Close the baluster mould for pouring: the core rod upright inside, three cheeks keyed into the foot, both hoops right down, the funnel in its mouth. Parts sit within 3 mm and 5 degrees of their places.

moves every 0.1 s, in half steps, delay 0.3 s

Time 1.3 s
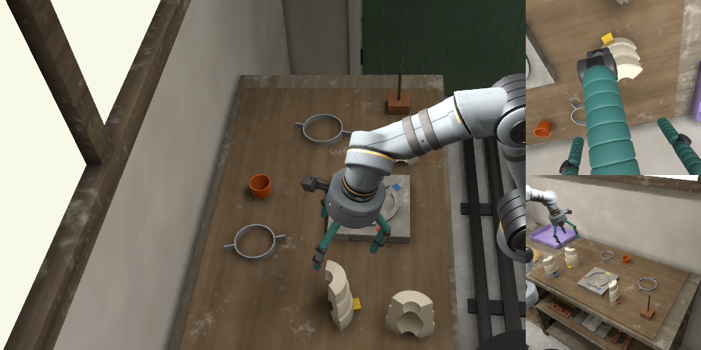C547 R508757436480597510533516407128e579666427

hold
B500496500
B500486500
B499472500
B499459500
B500449500
B499442501
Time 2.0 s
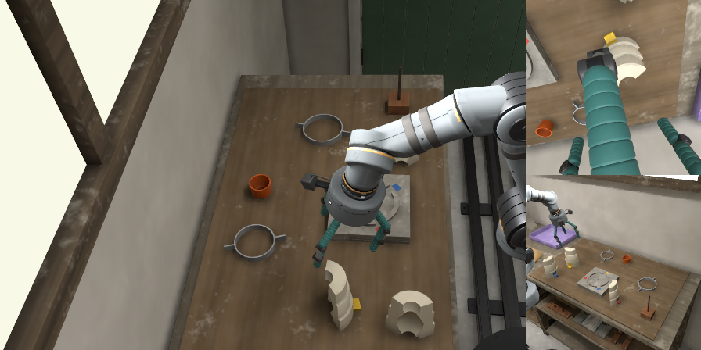C547 R508757439480597510533517407128e579666429

B498439501
B499440501
B499444500
B499451500
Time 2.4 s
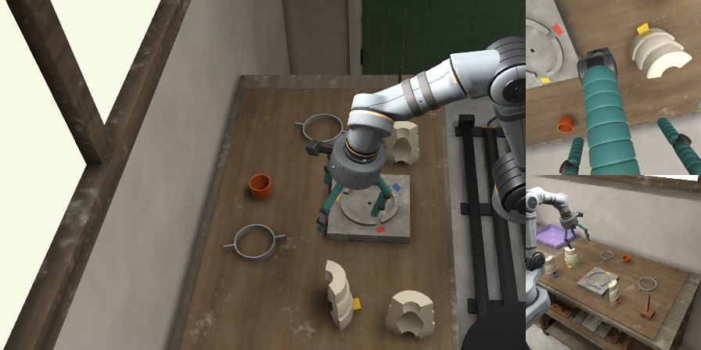C547 R512757463480597510533516407128e583666450

B499460500
B499472500
B500486500
hold
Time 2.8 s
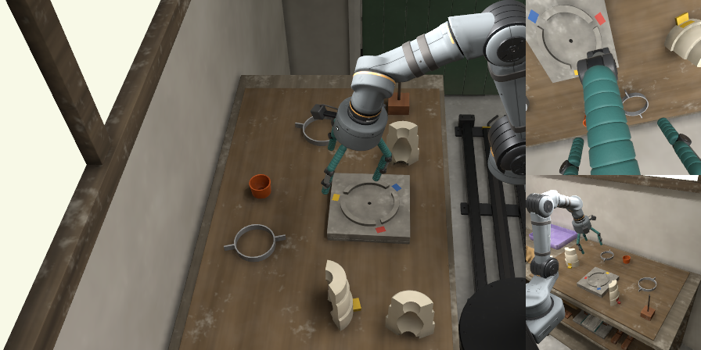C547 R516757487480597509533516407128e586666475

hold
hold
hold
hold
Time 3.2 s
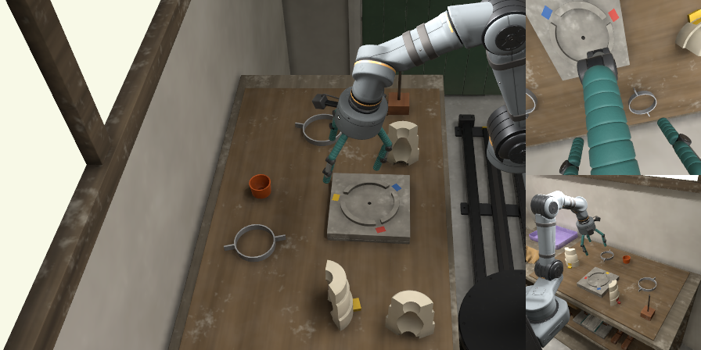C547 R516757491480597509533516407128e588666483

hold
hold
hold
hold
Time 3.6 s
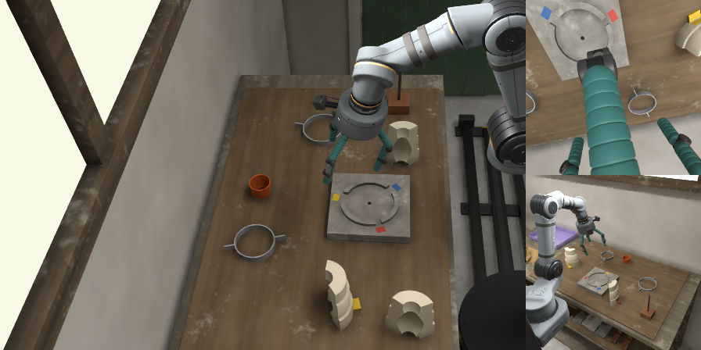C547 R517757491480597510533516407128e588666482

R504502509503498501500
R511502521506494501460
R523504542508490502460
R533506562512486504460
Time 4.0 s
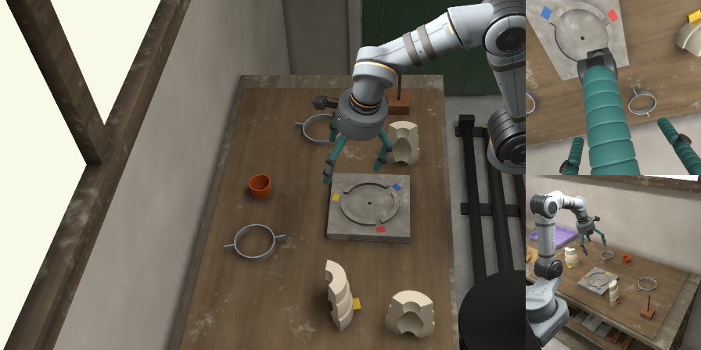C547 R517757492480597510533516407128e588666482

R541508578518484505460
R547508586521482503460
R549508590521480503460
R550510591523480502460
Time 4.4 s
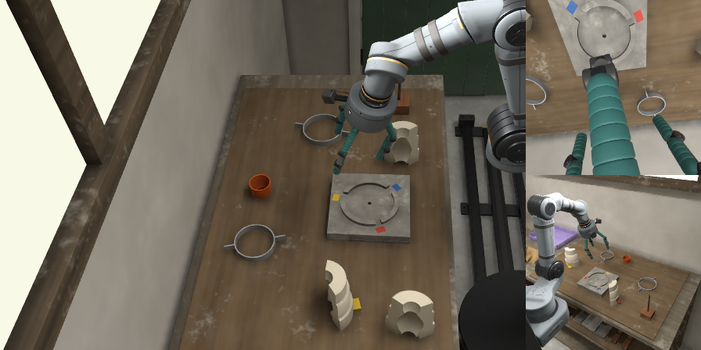C547 R522758502476596515541524412112e593665484

R550510591523482502462
R549508590522482500500
R547508591523482499500
R546508589523482499500e512502492
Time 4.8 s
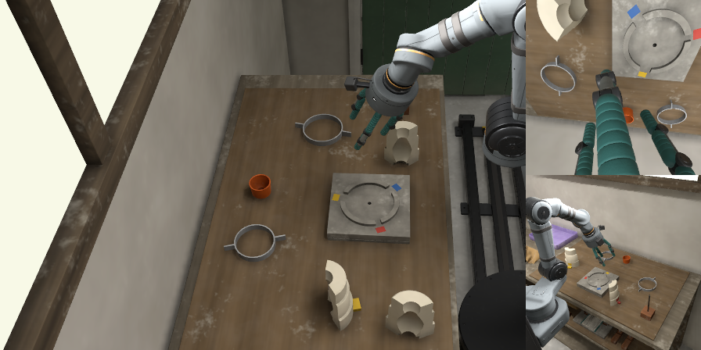C547 R533761522470592526552539424076e604664487

R538506569518486498500e492500477
R528504546513492498500e480498477
R522504538512492500500e478498481
R522502541512492500500e479498490
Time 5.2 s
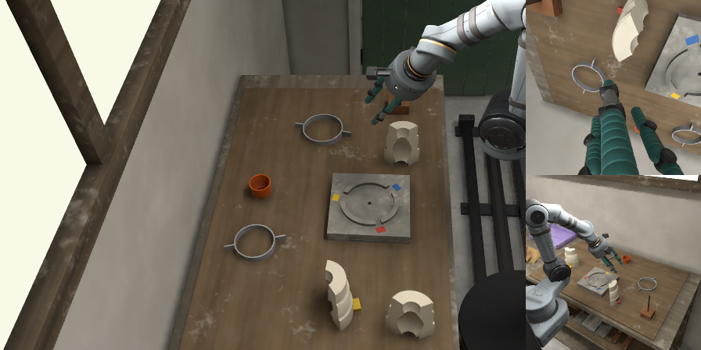C547 R543763541465587535562550439052e610664489

R521500539512494500500e483498497
R516502532511494498500e486500500
R515504526508494497500e488502503
R514502525507496500500e490500507
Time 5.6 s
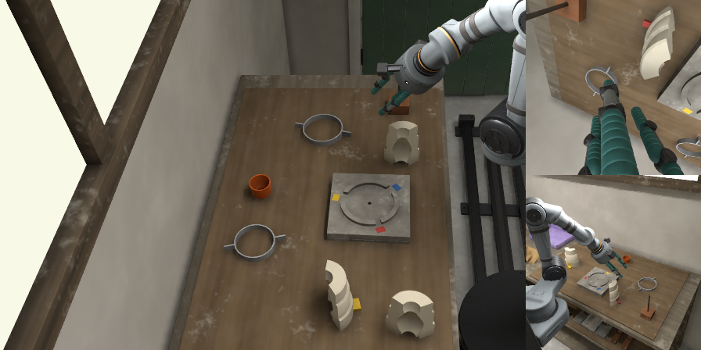C547 R548763550462583540565555447052e606664486

R515502526507496500500e492500510
R513502527509494499500e493500512
R512502526509494499500e492502510
R514502529509494499500
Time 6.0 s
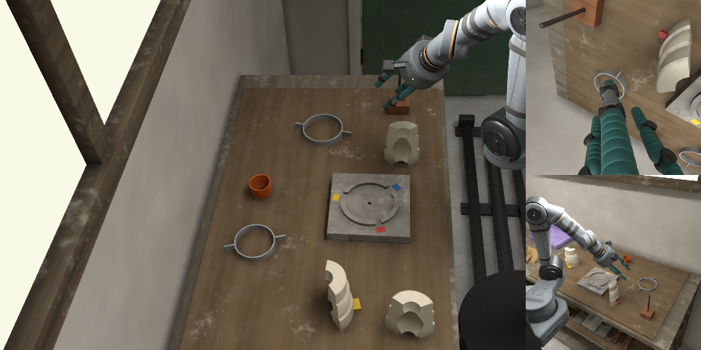C547 R551764555461581543567557452052e604664486

R522502545513492498500
R531502559518490498500
R538502569519488497500
R543504580524486496500e512522547
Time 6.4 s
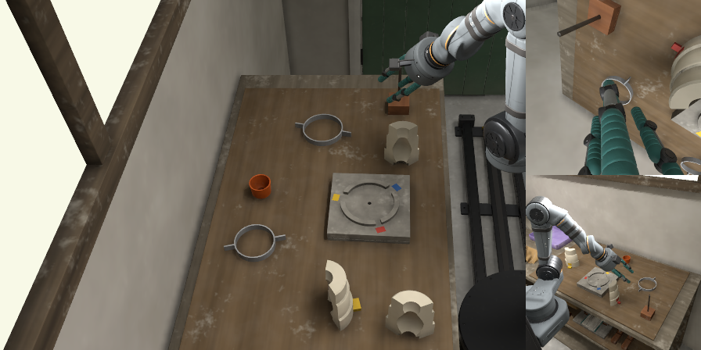C547 R554765562460579546569559459052e602664489

R542508582524488496500
R536512570521490496500
R523512554516492495500
R511510531509496496500
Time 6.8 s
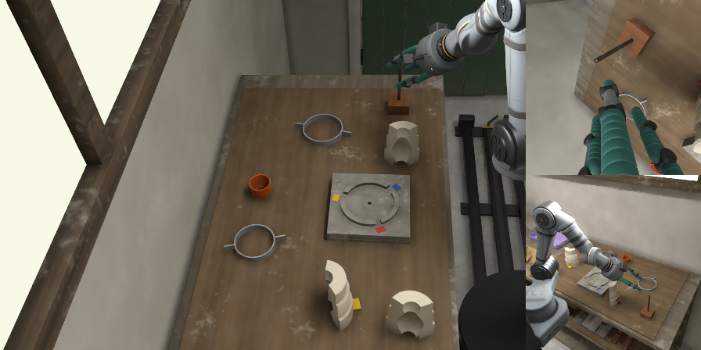C547 R563767577456572553573563475052e602667499

R503506515
R501504504
hold
hold
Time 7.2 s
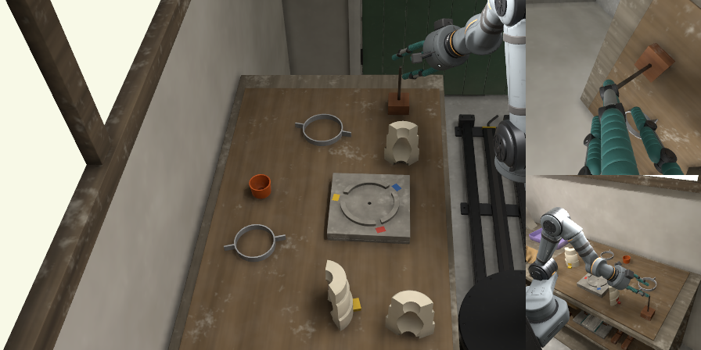C547 R567769587455568557576563484052e604672508

hold
R498508501
R499520503
R499534506
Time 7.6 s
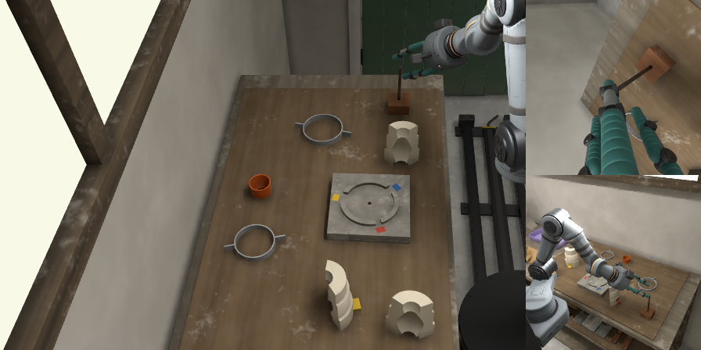C547 R567770588455568558576563484052e604672509

R500542507
R498540511
R493536514
R488530518
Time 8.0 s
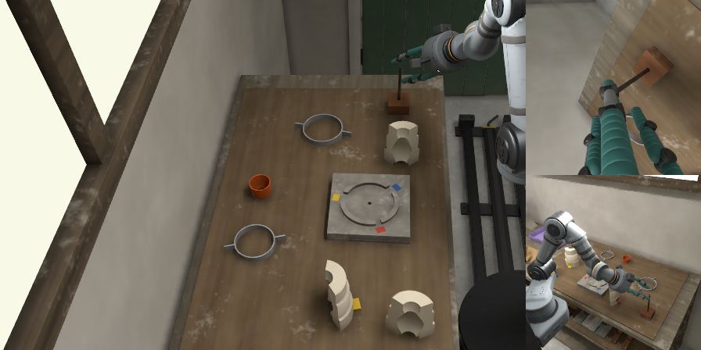C547 R567775589455568557576563484052e604675512

R484524520
R487518516
R492514513500500500460
R494510506500500500460
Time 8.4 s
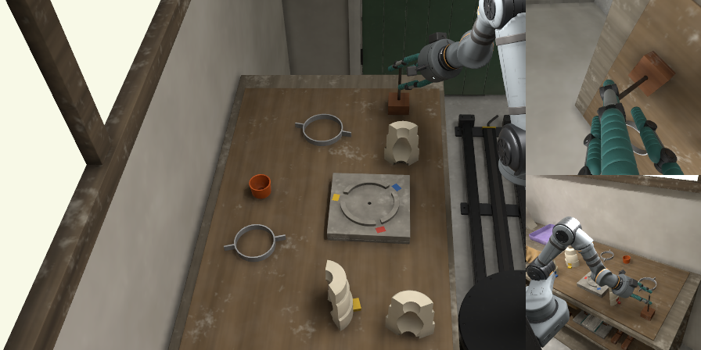C547 R565782592455568557576563484052e603680519

R496504505501500502460
R498500501500500500460
R500500500500500500461
hold
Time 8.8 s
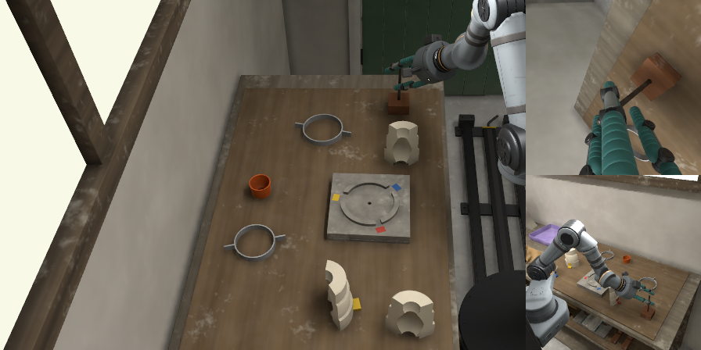C547 R563785594455568557576563485043e601683522

hold
hold
hold
hold
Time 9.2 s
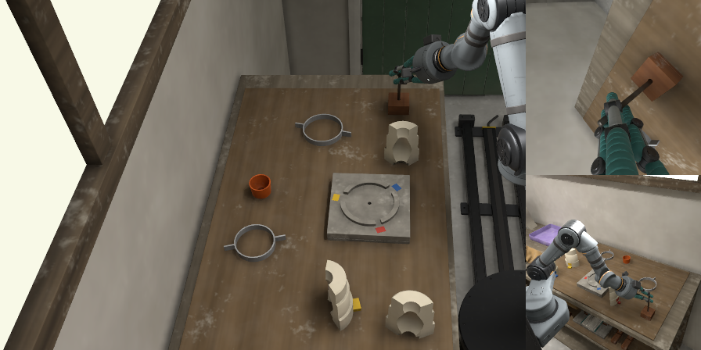C547 R563785595455568557576564485014e601684523

R500500500
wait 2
R500488500
R500472500
R500448500
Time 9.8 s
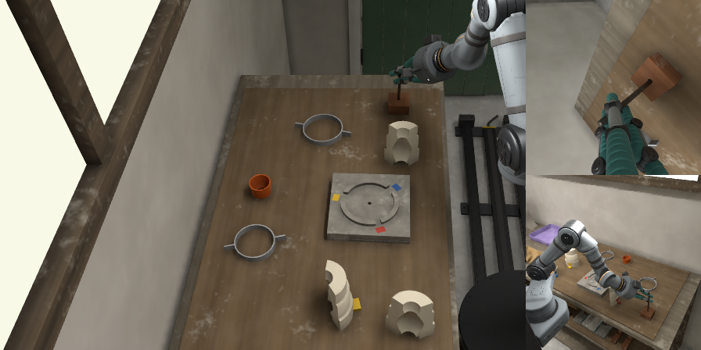C547 R563785594455568557576563485013e601684523

R499426498
R496416491499498498500
R488418482499494498500
R476438463497490499500
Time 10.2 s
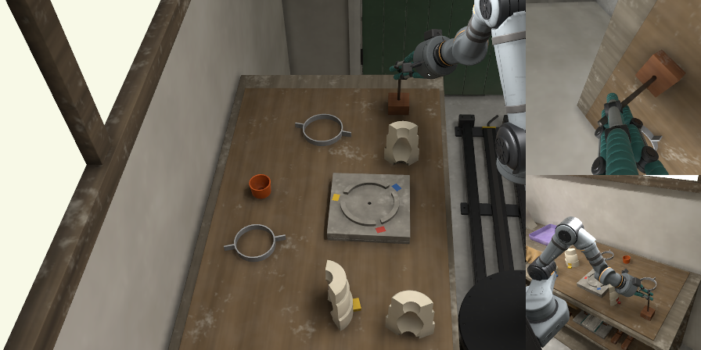C547 R563779595455568558576564485013e601679519

R466466444496484498500
R452490424496478498500
R444508410495474496500
R438516405495474496500
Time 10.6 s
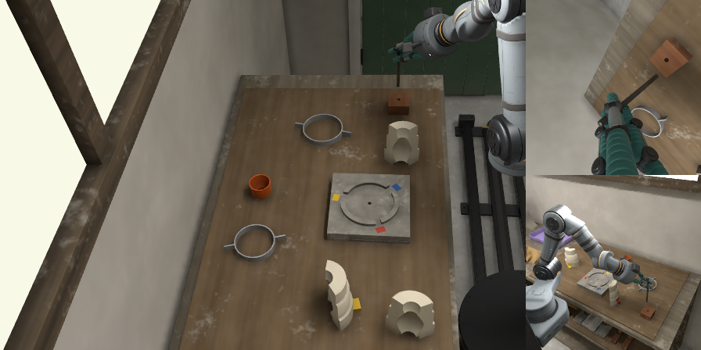C547 R560763590454569555577562487013e601669508

R438520402496474498500
R441518402497472499500
R445516402497472499500
R455516398498472501500
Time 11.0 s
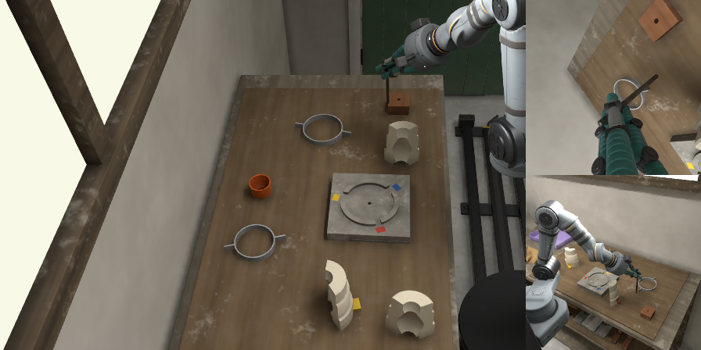C547 R549763572447572545580560499013e600667499

R467518395498472501500
R479516392499474503500e517506460
R487516389499474503500e525512458
R493516387501474504500e524510463
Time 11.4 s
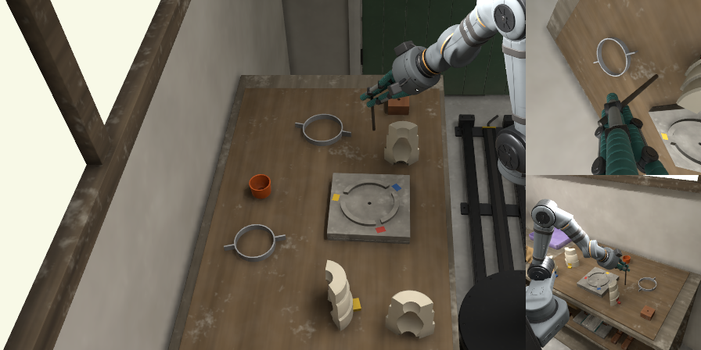C547 R537766550439573532579560514013e599667492

R492516388501474504500e523508466
R491518391501474504500e517510472
R493518395501476504500e515512476
R495520412501480504500e511516483
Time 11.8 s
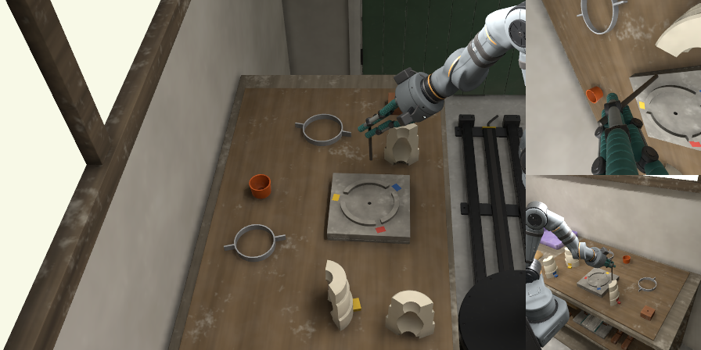C547 R534770526432571519573562530013e604669484

R496520436502484503500
R496518462501490502500
R498514482
R500508493498498501500
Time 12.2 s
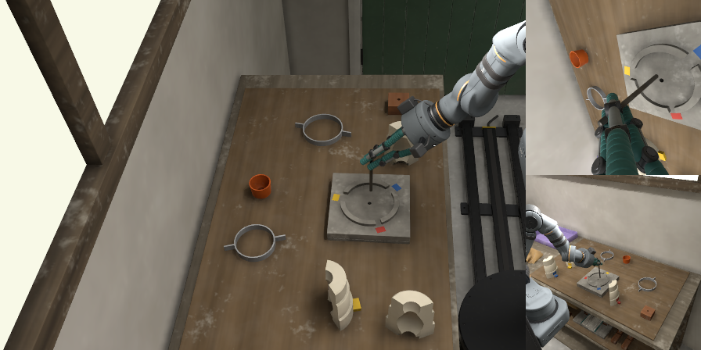C547 R533774504427568507564564542013e607672479

hold
hold
hold
R499502503
